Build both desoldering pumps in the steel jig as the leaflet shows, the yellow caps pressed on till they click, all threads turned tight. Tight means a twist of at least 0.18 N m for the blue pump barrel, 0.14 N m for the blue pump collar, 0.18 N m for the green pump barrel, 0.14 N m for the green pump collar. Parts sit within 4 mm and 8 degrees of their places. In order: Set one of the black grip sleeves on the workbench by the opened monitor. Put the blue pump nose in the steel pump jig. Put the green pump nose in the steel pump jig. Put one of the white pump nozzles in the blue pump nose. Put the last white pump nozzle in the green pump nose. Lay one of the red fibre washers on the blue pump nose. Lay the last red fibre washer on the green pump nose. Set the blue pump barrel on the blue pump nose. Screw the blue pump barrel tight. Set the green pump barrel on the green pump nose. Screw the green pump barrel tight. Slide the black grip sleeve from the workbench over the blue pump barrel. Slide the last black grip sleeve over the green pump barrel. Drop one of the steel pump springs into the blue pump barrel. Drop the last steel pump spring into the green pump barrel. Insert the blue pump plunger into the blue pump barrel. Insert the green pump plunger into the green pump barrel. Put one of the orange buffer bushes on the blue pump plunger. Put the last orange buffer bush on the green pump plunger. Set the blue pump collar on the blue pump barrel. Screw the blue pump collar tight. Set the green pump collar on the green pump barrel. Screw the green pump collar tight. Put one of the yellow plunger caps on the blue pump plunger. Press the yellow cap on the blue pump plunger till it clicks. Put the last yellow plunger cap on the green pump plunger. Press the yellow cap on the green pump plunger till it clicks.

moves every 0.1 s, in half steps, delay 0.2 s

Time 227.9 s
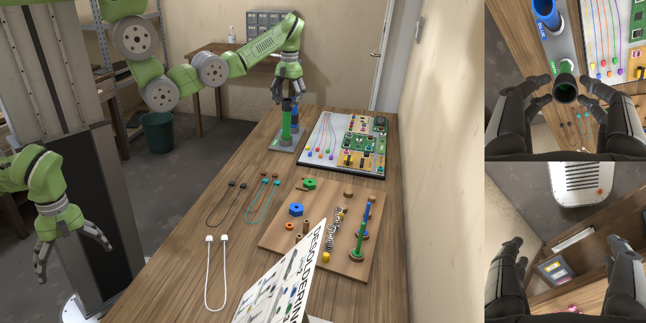C531 R396646388500600500578500562126t518426647i518574647m482574647r482426647e333606427 L539609538500600500583500444040t518528646i518472646m482472646r482528646e473569505

L500498500
hold
Lt500498500i500502500m500502500r500498500
Lt500492500i500508500m500508500r500492500
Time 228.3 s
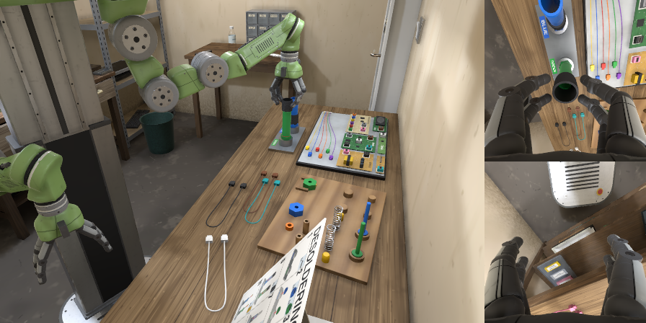C531 R396646388500600500578500562126t518426647i518574647m482574647r482426647e333606427 L539609538500600500584500446045t518530646i518469646m482469646r482530646e473569506

Lt500488500i500511500m500512500r500488500
Lt500488500i500511500m500512500r500488500
Lt500496499i500506499m500506499r500494499
Lt500485494i500523491m500523491r500477491
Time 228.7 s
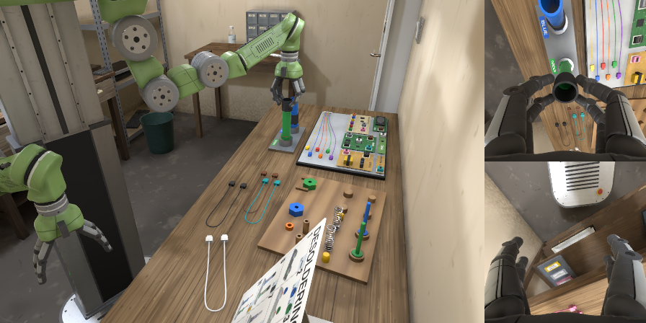C531 R396646388500600500578500562126t518426647i518574647m482574647r482426647e333606427 L539609538500600500584500446023t518518647i518480646m482480647r482519647e473569506

Lt500473486i500538479m500538478r500462478
Lt500466480i500545470m500545469r500455469
L497500499t500468481i500543471m500542471r500457470
L497516499t499471483i500541473m500541473r500459472
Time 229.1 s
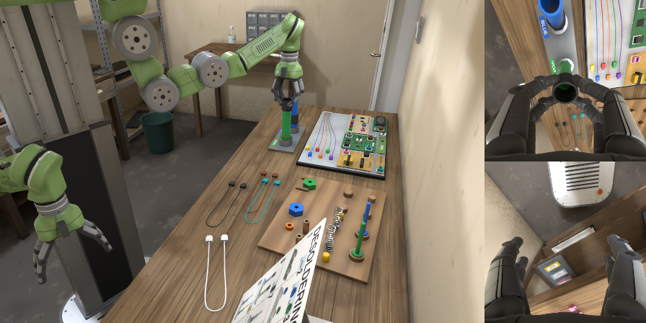C531 R396646388500600500578500562126t518426647i518574647m482574647r482426647e333606427 L539609538500600500584500446015t519515645i518484645m482484645r482516645e473569506

L497536499t498474485i500540475m500539475r500461474
L497554499t498475486i500539476m500538476r500462476
L498568501t498476487i500538477m500537477
L498576501r500462477
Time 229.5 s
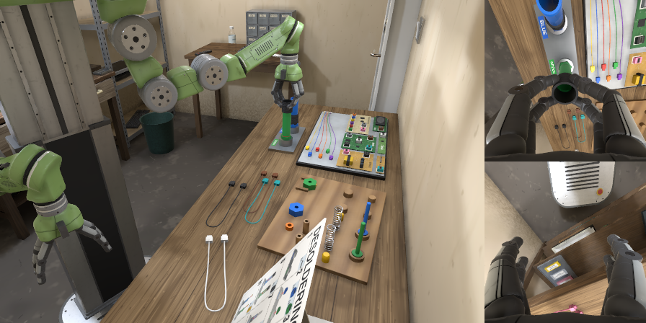C531 R396646388500600500578500562126t518426647i518574647m482574647r482426647e333606427 L539613538501600500584500446014t520514644i518484645m482484645r482515645e473573505

L498578501
L498576501498504501500
L496572500498510501500
L496568500501522502500
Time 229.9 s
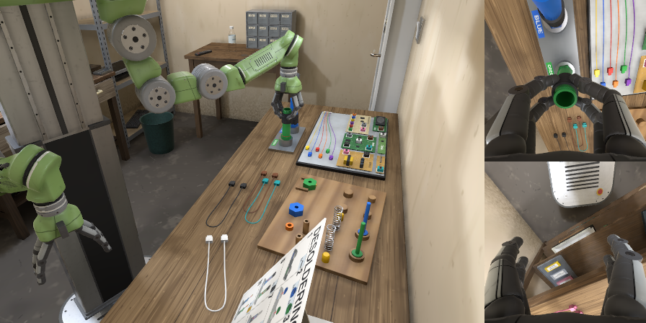C531 R396646388500600500578500562126t518426647i518574647m482574647r482426647e333606427 L539625538501600500584499445014t520514644i518483645m482484645r482515645e472580505

L497562499501534502500
L497552499499546503500
L497540502499554503500
L497532502500548500500
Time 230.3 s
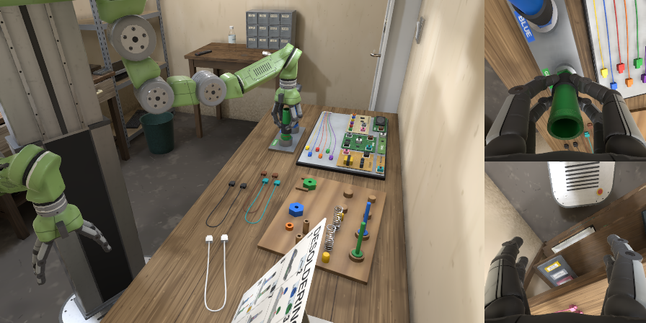C531 R396646388500600500578500562126t518426647i518574647m482574647r482426647e333606427 L539635538500600500565500424014t520514644i518483645m482484645r482515645e471584505

L497528499500536500500
L497522499501520502500t497476487i501538477m501537478r501462477
L497522499499508503500t498475486m500537477
L498522501
